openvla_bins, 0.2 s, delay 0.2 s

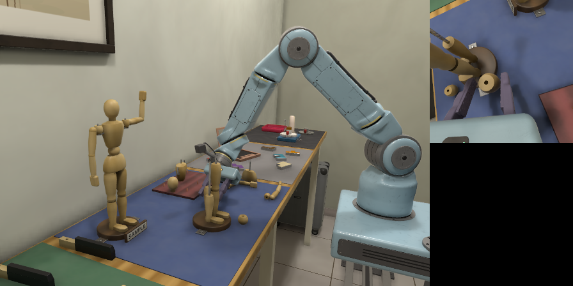R -30 138 889, -45 77 -46, -82 -15 55, 45. Base. Camera 1223, 2 -97 -24

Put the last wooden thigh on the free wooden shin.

128 128 128 128 128 128 22 128 128 128
